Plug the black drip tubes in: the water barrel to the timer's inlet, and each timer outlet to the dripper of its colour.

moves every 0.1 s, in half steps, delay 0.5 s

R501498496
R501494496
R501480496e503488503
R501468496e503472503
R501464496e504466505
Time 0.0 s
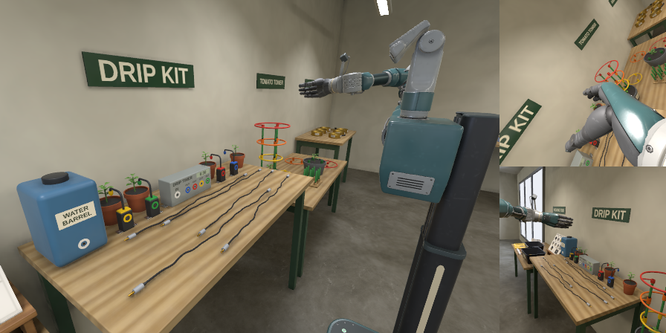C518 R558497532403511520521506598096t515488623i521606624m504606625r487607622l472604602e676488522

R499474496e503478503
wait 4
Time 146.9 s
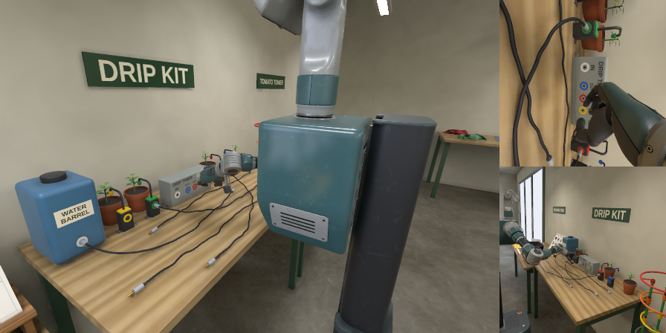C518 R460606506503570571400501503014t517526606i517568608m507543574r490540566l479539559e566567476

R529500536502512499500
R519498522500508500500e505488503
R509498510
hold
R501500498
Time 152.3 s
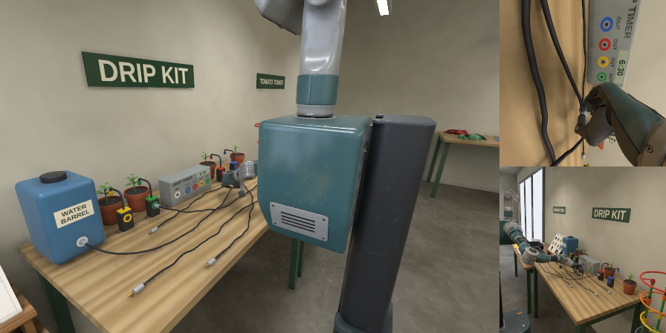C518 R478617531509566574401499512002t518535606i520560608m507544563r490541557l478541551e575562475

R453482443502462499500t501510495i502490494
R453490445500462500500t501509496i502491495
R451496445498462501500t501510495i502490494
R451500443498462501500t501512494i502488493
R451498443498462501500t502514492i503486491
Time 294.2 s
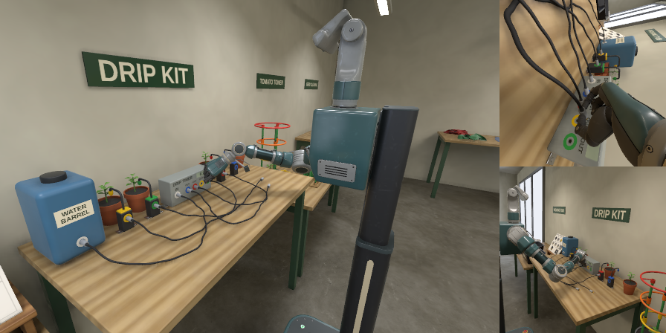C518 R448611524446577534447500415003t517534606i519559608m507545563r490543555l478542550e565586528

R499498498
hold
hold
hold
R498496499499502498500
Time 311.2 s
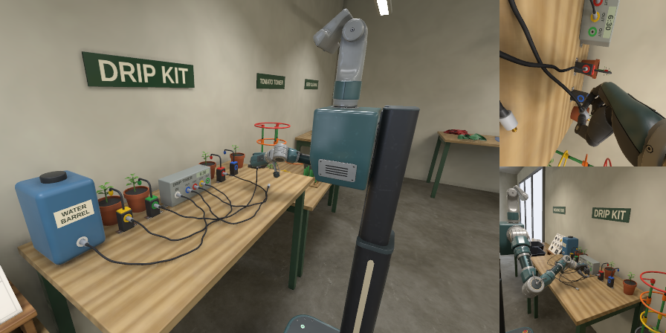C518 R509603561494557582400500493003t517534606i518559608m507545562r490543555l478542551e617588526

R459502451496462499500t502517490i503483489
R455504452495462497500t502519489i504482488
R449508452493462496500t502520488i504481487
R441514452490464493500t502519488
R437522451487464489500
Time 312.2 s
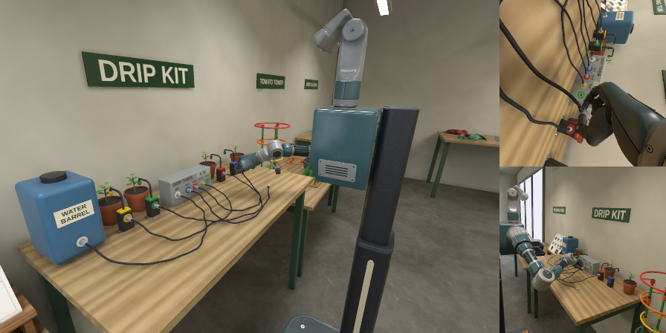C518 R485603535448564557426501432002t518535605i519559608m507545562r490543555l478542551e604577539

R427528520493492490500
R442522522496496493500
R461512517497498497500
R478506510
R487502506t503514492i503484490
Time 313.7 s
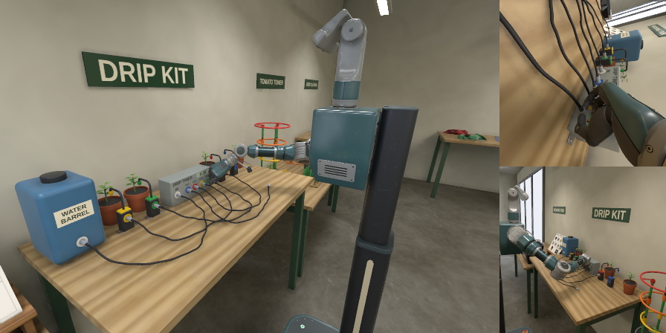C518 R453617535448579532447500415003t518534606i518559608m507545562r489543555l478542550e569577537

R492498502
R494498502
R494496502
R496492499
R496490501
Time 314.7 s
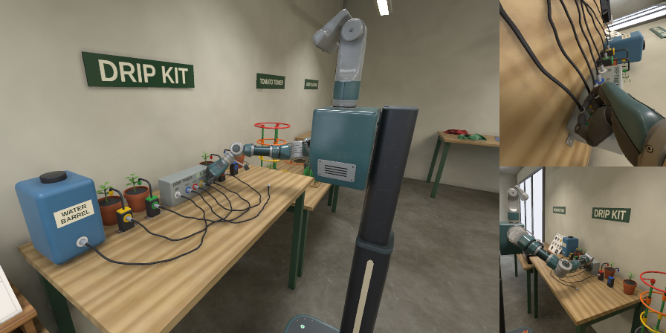C518 R450617537450582528451500413003t518534606i518559608m507545562r489543555l478542551e564576536

Ri504481487
hold
R497496503502500501500t502522486i505478484
R495496505504500505500t503525483i506476481
R493494506507502509500t502526482i506475480
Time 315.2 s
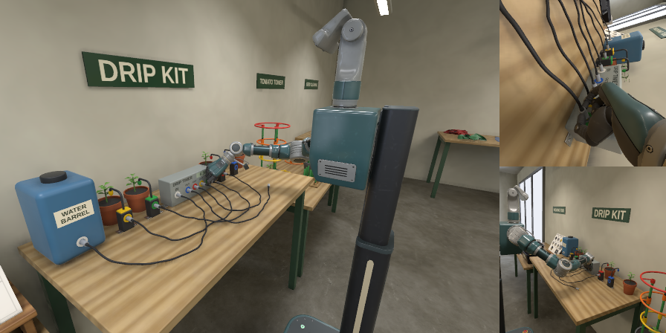C518 R449617537450582528451500413002t519534606i518559608m507545562r489543555l478542551e563576536

R492494508508502514500
R491492511509502516500i506474480
R492492508507500510500
hold
hold
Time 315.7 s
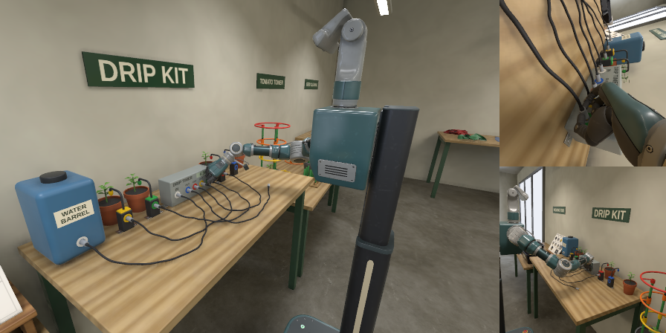C518 R449617537448580529452501413002t520535606i518559608m507545562r489543555l478542551e564576536

R495490505501502504500
hold
hold
hold
hold
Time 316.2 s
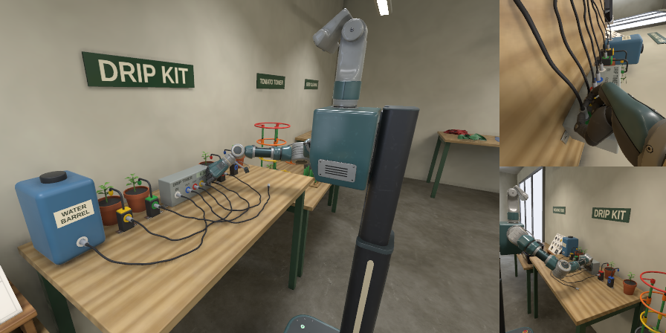C518 R448617538443575533452501412001t520536606i519559608m507545562r489543555l478542551e565578536

R501494502t500520488i504479485
R504498499t500507497i501492496
R512500492501500502500t500499500i500501500
R518498484501496502500
R526500480501494502500t501498500i500502500
R523500479501494504500t501498500i500502500
R515500486t500498500i499503500m500500501r500499501l500500501
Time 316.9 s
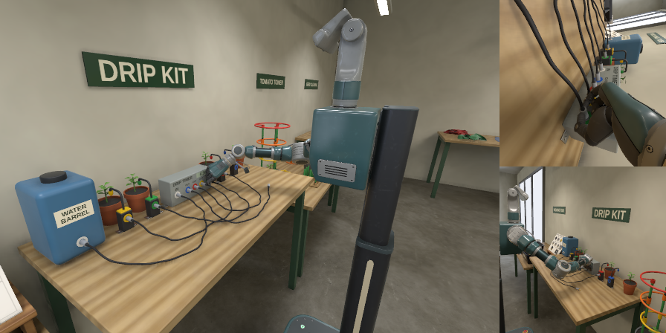C518 R448617538442575533451501413002t519535606i519559608m507545562r489543555l478542551e566578536

Rt499498500i500502499m500499505r500498504l500498504
Rm500499506r501497505l500499503
Rt499499500i500500499m500500506r501498506l501499504
Rt499500500m500500506
Rt499500500m500500505l501498504
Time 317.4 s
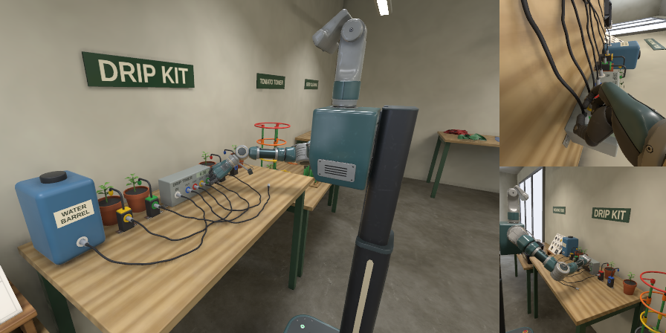C518 R453617534439573531455501411007t520532606i518563609m507545563r489543556l478542551e572579537

Rt499503500i500498500m499500504r500500504l501499504
R500500500t499505500i500495500
Rt500504500m500500501
Rt501504498i501496498m500500499r499500500
R499498498t500498500i500499500m500500501
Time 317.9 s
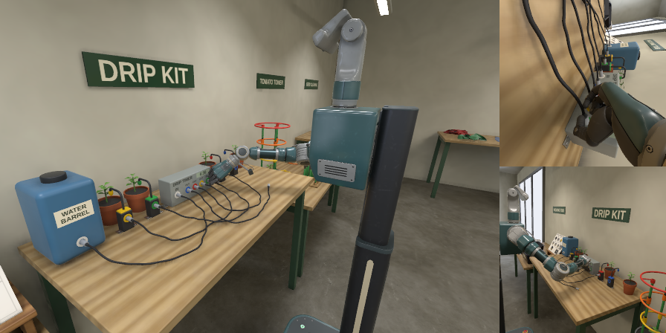C518 R453617534439573531455500411008t518531606i518563607m507544572r490540563l478540556e572579537

R498498499t500500499i500497499m500499500
R496498499t501509495i502489495m500500498r500501498l500500498
R494498502t502518490i504482489m500500497r500500497
R493496504t499499502i499503502m500501501r500500501l500500501
R491494505
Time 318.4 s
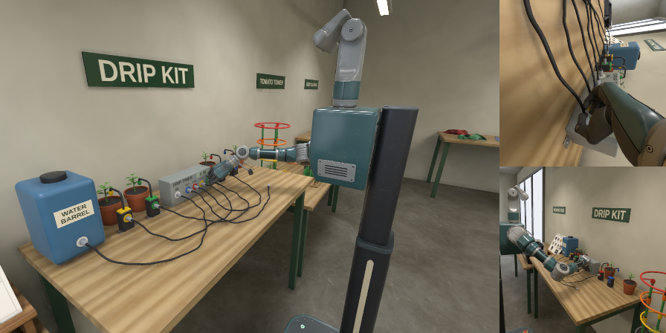C518 R452617535439573531455500411000t518536605i519559607m506544574r490540566l479539559e571579536

R487492506i499505503
R487496506t498498502m500500501
R488494508t497497503
R488494508
Rt496496503
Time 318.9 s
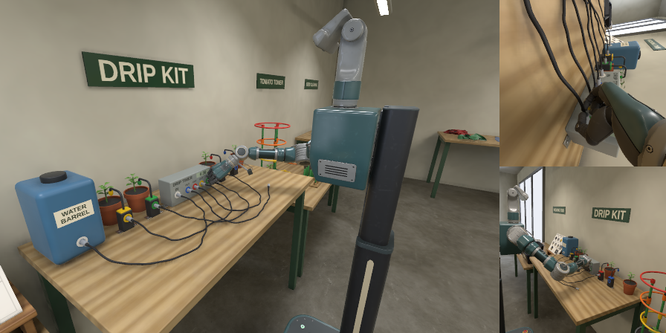C518 R451617536440573531455500411000t519537605i518558607m506544573r490540566l479539559e570579536

Ri499502502
Rt495495503
hold
R486494508495500504500t494494504
R482492511493500506500
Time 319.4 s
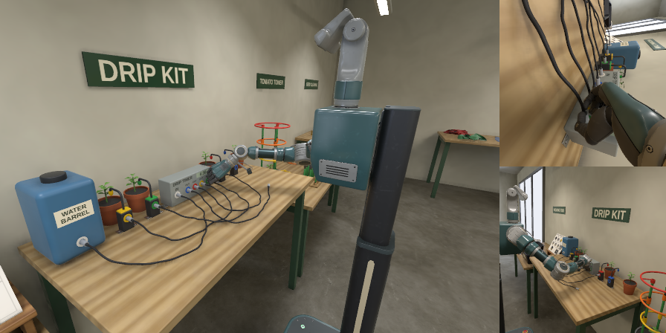C518 R451617536440574531455500411000t520538605i519558607m506544574r490540566l479539560e569579536

R479492512502502501500t493494504i499503503
R477492515513502496500
R479494512506500498500t493494503
R482494511490500507500t490493504i500499499
R482494511479502512500i501498498
R482494509480502512500t494497502i501495497
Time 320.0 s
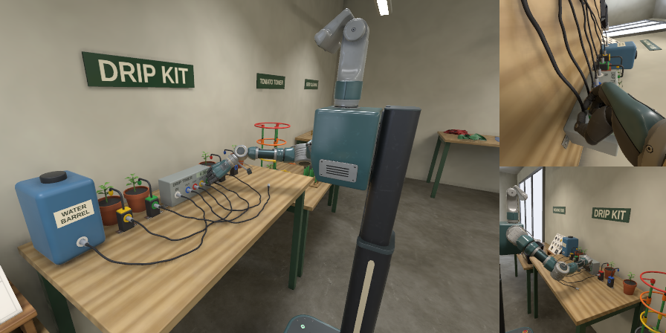C518 R450616536439573529455498411000t519537606i518559608m506544574r490540566l479539560e568579535

R480492510499500502500t497503499i502490495m500500497r500500497l500500498
R477492508519500493500t498510496i503485492
R480492510528500490500t498514494i504482489m500500497r500500497l501500497
R482492511525502491500t496512495i503484490m500500497r500500497e481472514
R484492511504502501500t495511496i503486492m500500497l501501498
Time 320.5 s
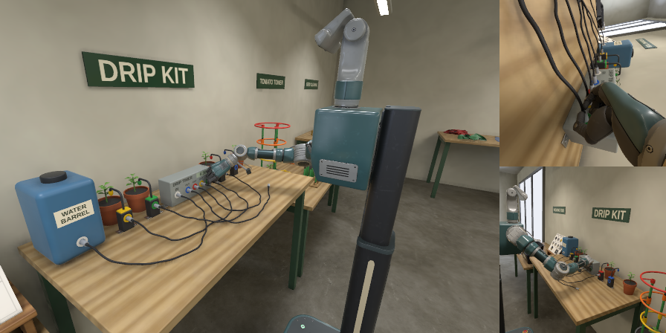C518 R450616537437574524455490411000t521537604i518560609m506544574r490540566l479539560e568581534

R485494513486502510500t494509497i502488493m500500497r500500497l501501498
R485496513484502511500t493507497i501489494m500500497l500500498
Rt494506498i502490495m500500497r500501497l500500498
R484494511t494505499i502490495m500500497l500500498
Ri502491496m500500497r500501497l500501498
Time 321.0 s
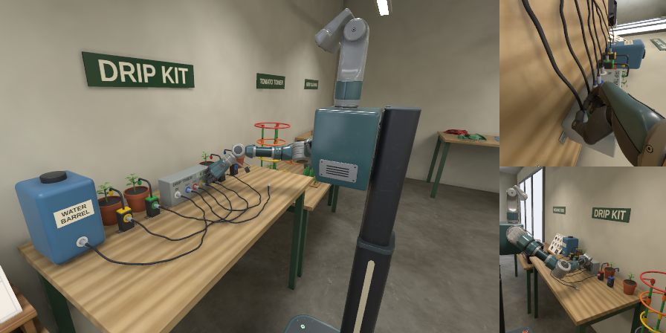C518 R449616537441574533455505411000t525537604i519558608m506544569r490540562l479540556e566576537

R486494510t496504500
R495496504t496501501i501495497m500500501r500500501l500500501
R503498497t495495503i499502499m500500506r500500504l500500503
R507490494t495491503i499507500m500500509r500499508l500499503
R509476495502500499500t495490503i499508500m500499507l501498504
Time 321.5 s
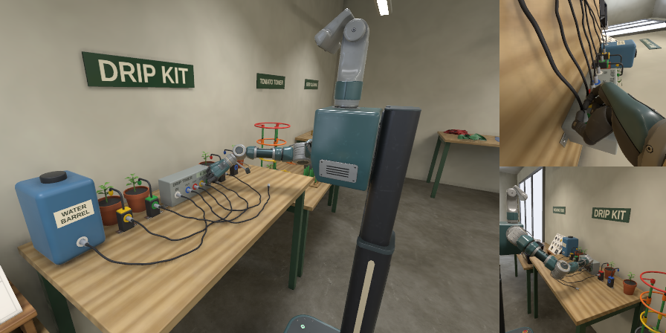C518 R449616537439574528455497411000t525537603i519558608m506544565r490541558l478540553e567578536

R515458496504500499500t493492502m500500505l501498503
R521452494506500498500t496497501i499502500r500500502l501499503
R521458494t499500500
R515468496501500498500i500499500
R508480498
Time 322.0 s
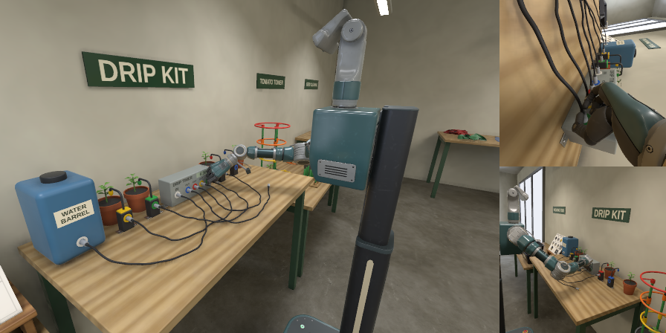C518 R449614537438573529454497411009t521530606i518564608m507543572r490540564l478540556e569578537

R503490497t500501500
Rl500500501
hold
R501498498
hold
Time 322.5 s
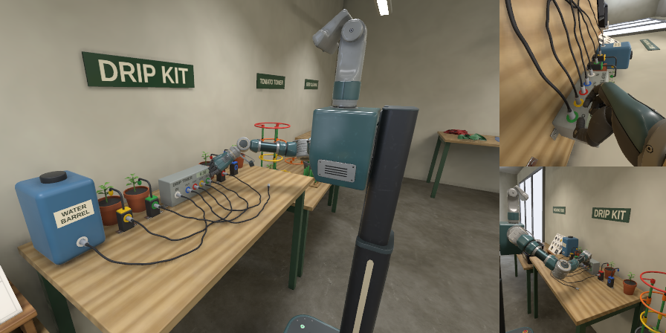C518 R454605536440573531454500411012t517528607i518566608m507543574r490540566l479539559e572574540

R503498497t500498500i500502500
R518494489502508501500
R534490480502518501500
R553490475502528501500
R562490478502534499500
R570494491502536499500
R571498503501536502500
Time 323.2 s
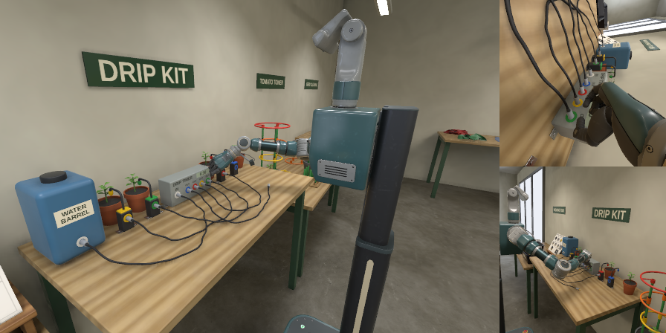C518 R455605536440573532453500412013t517527607i518567608m507544574r490540566l479539560e574574541

R574504511501538502500
R575502514502538501500
R575502516502538501500
R574504519502536501500
R574504519502538499500
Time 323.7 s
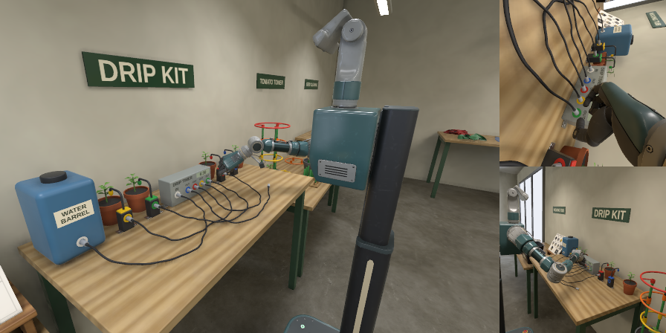C518 R471603533451572549430501429014t517527607i518567608m507544574r490540566l479539560e590574542

R574504519502538499500
R573504517502538499500
R574506519502536499500
R574504519502536501500
R574504519504538501500
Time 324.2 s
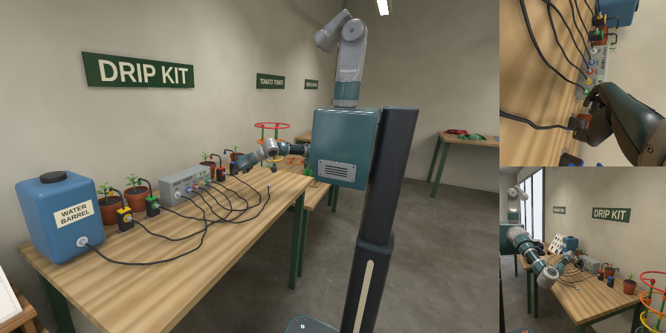C518 R491604539469571563411501455014t517527607i518567608m507544574r490540566l479539560e606576539

R574504519504538499500
R572504519502536499500
R561504516502530499500
R547502512502524499500
R531502506502516499500
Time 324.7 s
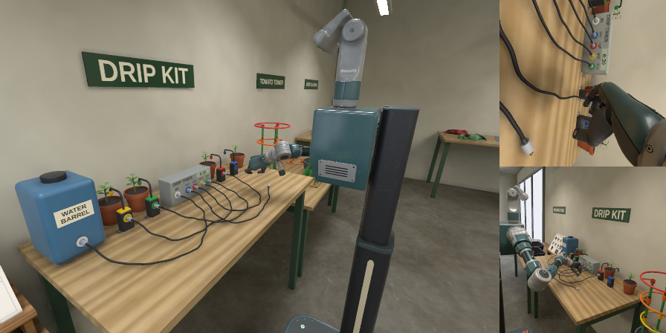C518 R511606545490570571401500486014t517527607i518567608m507544574r490540566l479539560e618574536

R519500503502510499500
R510500499500506500500
R504498499
R501500498
hold
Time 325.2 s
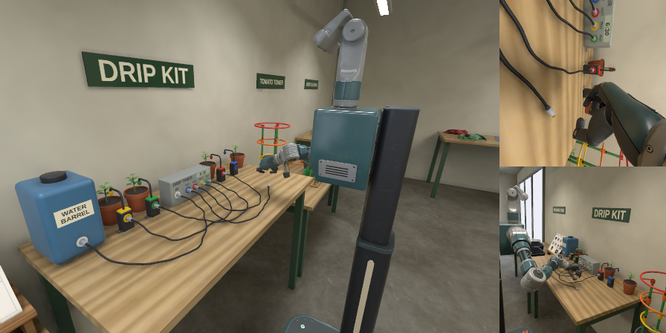C518 R526607549507569572401500510014t517527607i518567608m507544574r490540566l479539560e625572534

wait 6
R499522498
R499548498502498499500
R502564499500496500500
R502564499500496500500
R502556499
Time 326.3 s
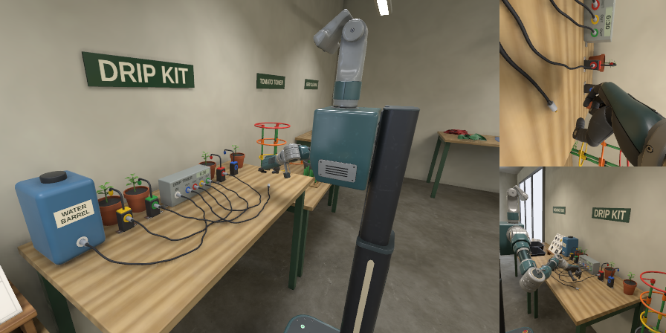C518 R527607549509570571401500513014t517527607i518567608m507544574r490540566l479539560e626572534

R501544498
R501532496
R499524496
R499518498
R499514498
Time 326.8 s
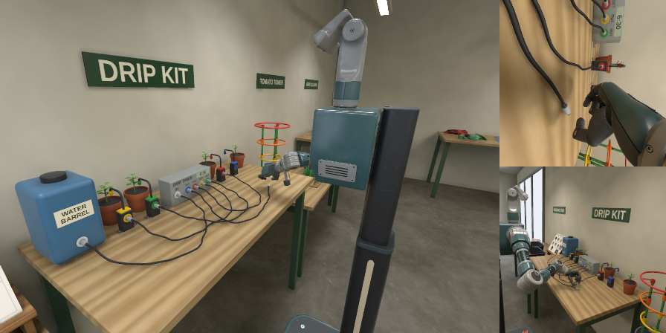C518 R527620550508569572401500511014t517527607i518567608m507544574r490540566l479539560e627577530

R501508498
hold
hold
Rt501505500i500496500
hold
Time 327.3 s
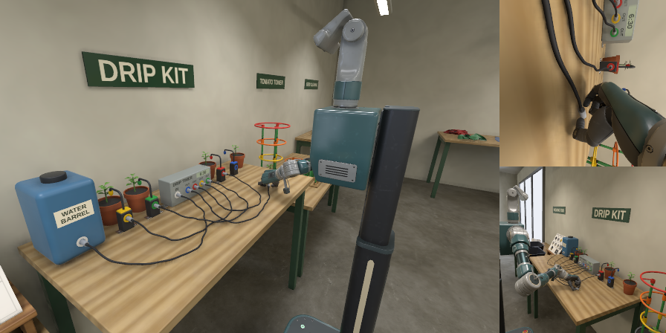C518 R527627550508569572401500511014t517527607i518567608m507544574r490540566l479539560e627580528

Ri501495500
Ri501495500
hold
Rt501501500i501495500
R503506497t500502500
Rt500503500i500496500
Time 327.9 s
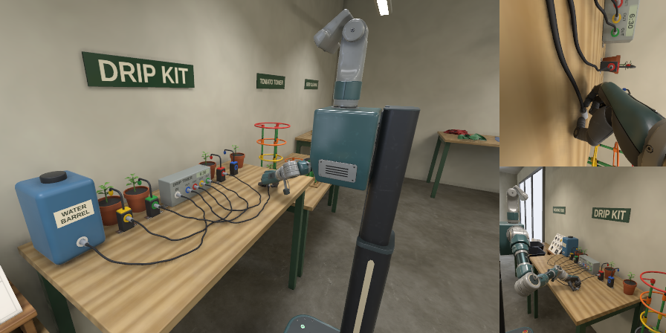C518 R527628550508569572401500511009t517530606i517565607m507544574r490540566l479539560e627580528

Rt500503500i500496500
Rt501502499i500497499
Rt502510495i502490495m500500497r500500497l500501498
Rt503517490i504483490l501500497
Rt503519489i504481488m500500497r500500497l501500497
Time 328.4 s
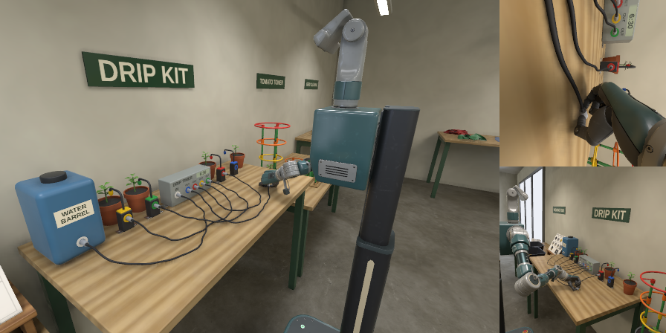C518 R527627550507569572401499511005t517533606i518561607m507544574r490540566l479539560e627580528

Ri504480488m500500497r500500497l501501497
Rm500500497r500500497l501500497
Rm500500497r500500497l500500498
Rt503519488m500500497r500500497l500500498
R501498498501496498500
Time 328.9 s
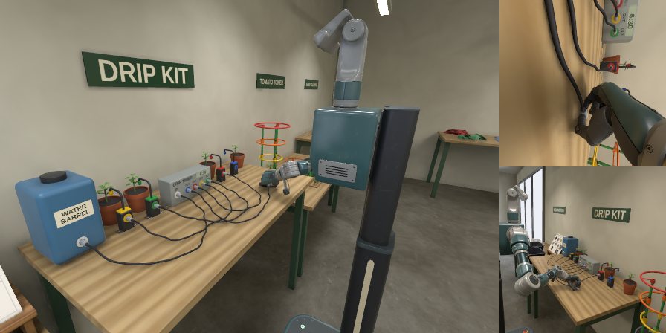C518 R527628550507569572401499511003t517534606i518560607m507544572r490540564l479539557e627580528

R501480502503492497500m500500497r500501498l500501498e503472518
R496462509504488499500e506454529
R492450517506482500500t502516491i503484490m500500497r500501498l500501498
R488454524506474500500t501511494i502488493m500500497r500501498
R486460533504466501500t500508495i502490494m500501498l500501499
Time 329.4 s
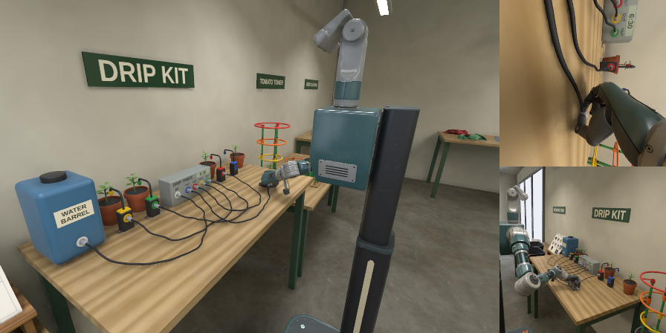C518 R527627550507569572401499511002t518535606i519560608m507544567r490540559l479539554e627579528

R482468540504462501500t500510494r499501499
R479474543504460501500m500501500r499502499
R475476544504460501500t501512494i502488493l500501500
R474478542502460501500t501514492i502486491
R475482538502464499500t501516491i502484490
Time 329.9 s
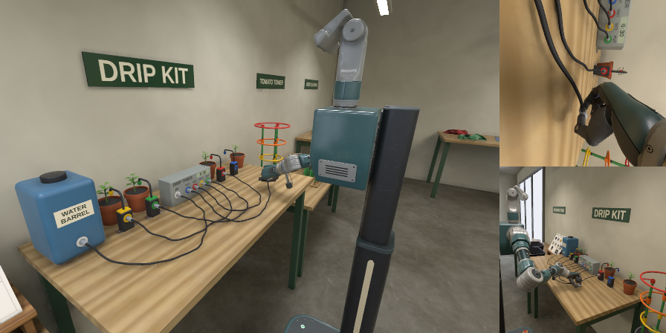C518 R524618555496566575400500494002t518534607i519559608m507544563r490541556l479541551e630564536

R479486529499472498500t502518490i501483488
R481490522498478499500t503516492i498484489
R483492519496480499500t504513493i500485490
R485492519496482499500t504509496i502489494m500501499l500500499
R485492514498484499500t503507497i500491495
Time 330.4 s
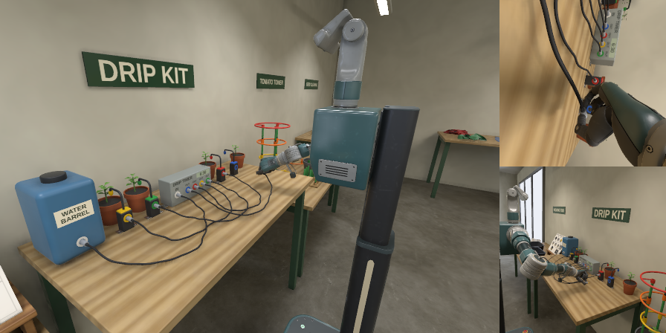C518 R517612566470563571408501461002t517535605i523559608m507545563r490543556l478542551e629548542

R489494511499486498500
R490496509499488498500m500499501l501500501
R490494507498488499500
R487496506498488499500
R486494508499488498500
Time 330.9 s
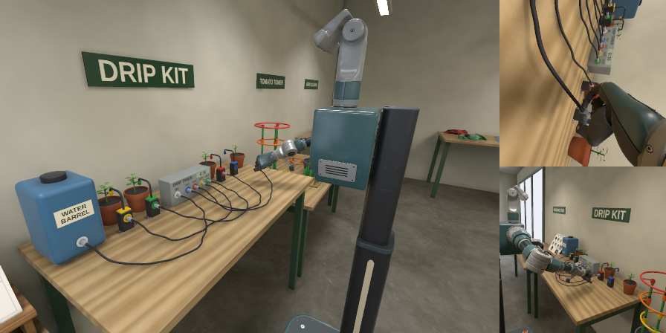C518 R512610572458565563417501444002t517535605i520559608m507546562r490543555l478542550e625543545

R476494517497480497500
R464490527495468495500
R448488537493466496500e435548512
R440488546494470493500t501509496i502491494e414546514
R441490541494478493500t501508497i502491495e408536513
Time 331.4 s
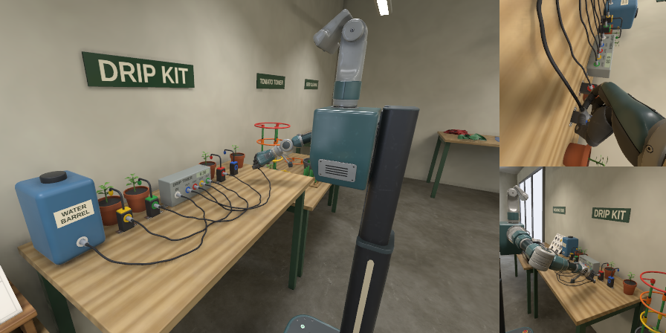C518 R509609576453567557423501436002t518534606i518559608m507545563r490543556l478542551e622543546

R451494532496484493500
R465494522498490494500
R477496513499494496500
R487496506499498498500
hold
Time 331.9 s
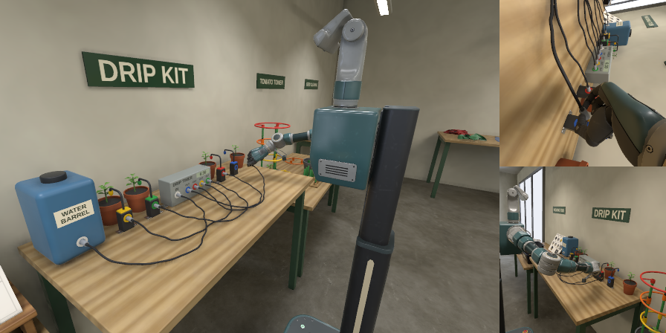C518 R498607585443571541441500419002t518534606i518559607m507545563r490543556l478542551e605553549

hold
hold
hold
hold
R498514499499500496500
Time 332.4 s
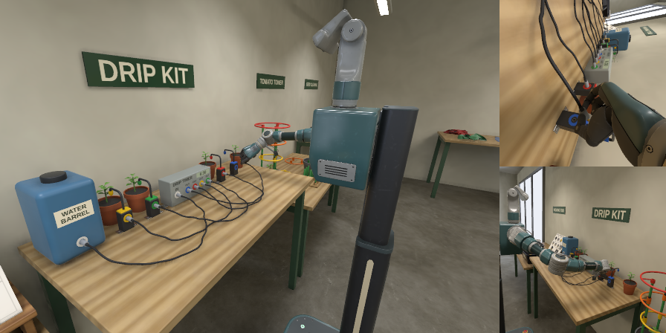C518 R490606590443574536447500415003t518534606i519558607m507545563r490543556l478542551e595556550

R494528500496500495500
R490538501496500493500
R490538501496500493500
R492530500496500495500
R496518499499500496500
R499506498499500498500
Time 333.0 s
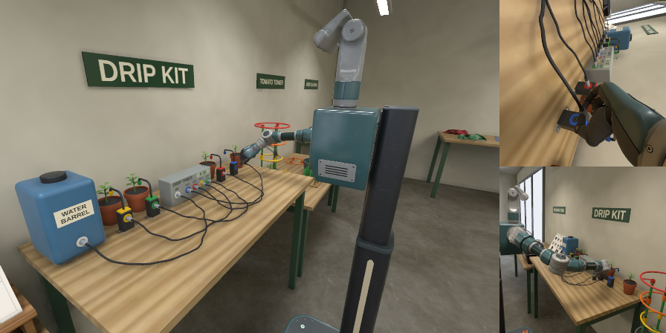C518 R490609590445576535447500415003t518534606i519558607m507545563r490543556l478542551e592557550

hold
hold
hold
R498502499499496498500
R494504500499492498500
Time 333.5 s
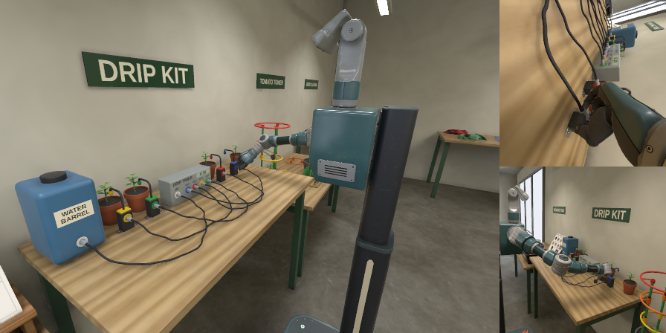C518 R488616591448579533447500415003t518534606i519558607m507545563r490543556l478542551e586560549

R492504500499490498500
R494502500499492498500
R494500500
R494498502
R492498502
R492498502
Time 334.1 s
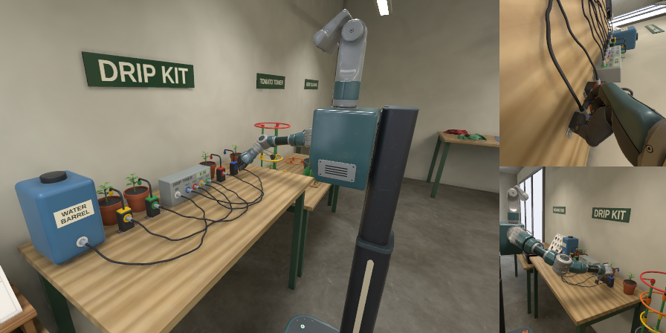C518 R487617591447580530451500413003t518534606i519558607m507545563r490543556l478542551e582560548

R494496502
R498494499t500508497i502491494
R498490499i502490494
R496490499t500511495i502488492
R496492499t500509496i501490494
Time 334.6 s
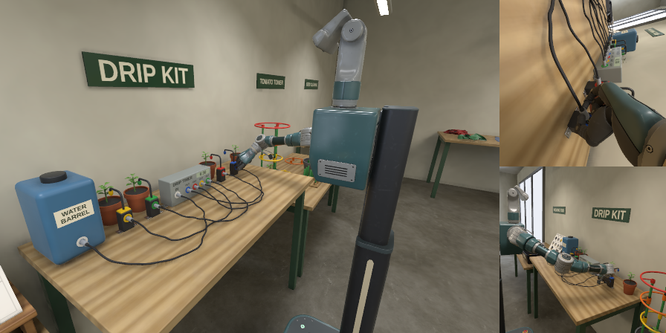C518 R485618592447580529453500412002t518534606i519558607m507545563r490543556l478542551e577560548

R496494499t500511495i501489493
Rt500513494i500487492
Rt501515492i501485490
Rt501518491i499485490
Rt502519489i499483488
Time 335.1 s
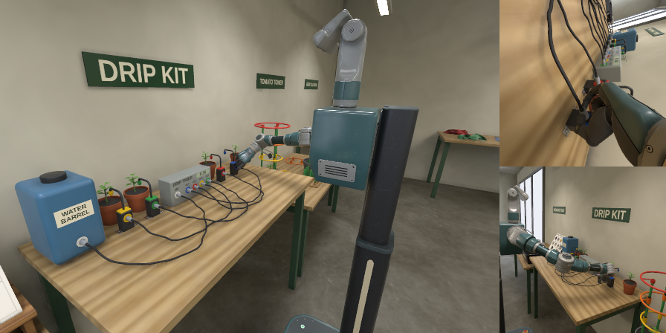C518 R484617593448580529452500412002t518534606i521558607m507545563r490543556l478542551e576560548

Ri503482487
hold
Rt502522486i505479484
R494494502t502525484i505477482
R490494503502500501500t502527483i505475481
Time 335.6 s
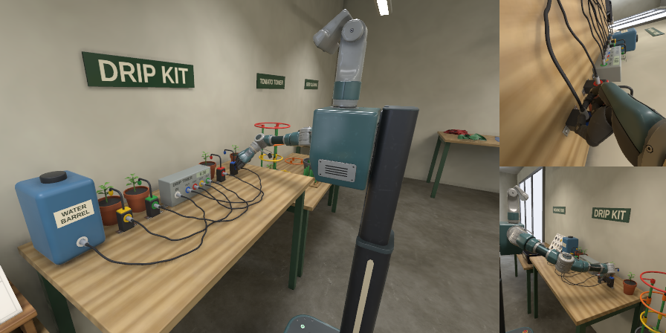C518 R484617593448580528453500412002t518534606i518558607m507545563r490543556l478542551e576560547

R489492505504500505500
R491492505507500510500i506475480
hold
R492490502
R492490502
